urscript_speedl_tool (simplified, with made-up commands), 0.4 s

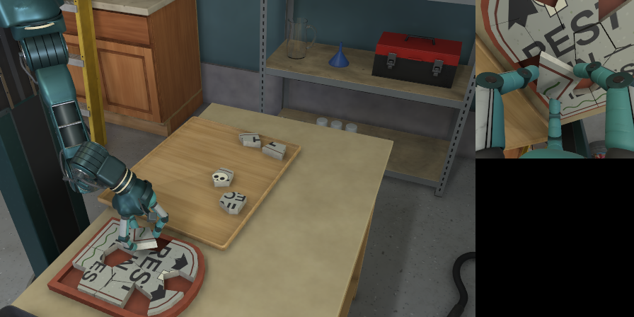R -245 807 806, 3 100 -1, -99 3 -12, 55, tips 0 -32 151, 32 19 152, -33 19 152. Base. Camera 899, -1 59 81, 100 2 0

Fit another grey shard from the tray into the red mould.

speedl(in_tool([0.087, 0.267, 0.005, -0.05, -0.03, 0.87]), a=5)
rq_move(185)
set_thumb([0.000, 0.000, 0.000])
set_index([-0.001, 0.003, 0.000])
set_middle([0.000, 0.000, 0.000])
set_base([0.000, 0.000, 0.000])
